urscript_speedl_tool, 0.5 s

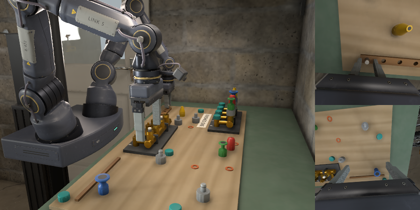R -28 251 670, 0 100 0, -32 0 -95, 110. L 45 402 1416, 0 100 0, -32 0 -95, 34. Base. Camera 447, -1 27 96, 100 3 0

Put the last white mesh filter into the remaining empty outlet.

speedl(in_tool([0.000, 0.000, 0.000, 0.00, 0.00, 0.00]), a=5) # right
rq_move(0) # right
speedl(in_tool([0.000, 0.000, -0.003, 0.00, 0.00, 0.00]), a=5) # left
rq_move(235) # left
set_base([0.000, 0.000, 0.000])
